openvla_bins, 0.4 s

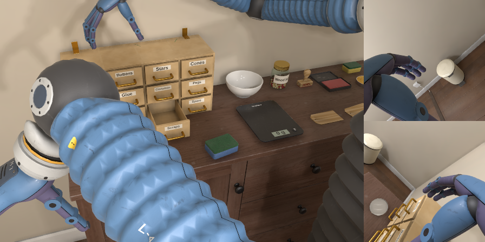R -186 -234 977, 0 80 60, -94 21 -27, 116, tips 15 -27 139, 23 111 142, 6 111 142, -11 112 137. L -205 159 461, 1 80 60, 95 -19 24, 116, tips 15 27 139, 23 -111 142, 6 -111 142, -10 -112 137. Camera 753, 0 -80 -60

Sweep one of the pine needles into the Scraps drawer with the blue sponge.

204 163 128 125 112 116 255 128 128 128 128 128 128 128 128 128 128 128 128 127 127 129 128 128 128 255 128 128 128 128 128 128 128 128 128 128 128 128
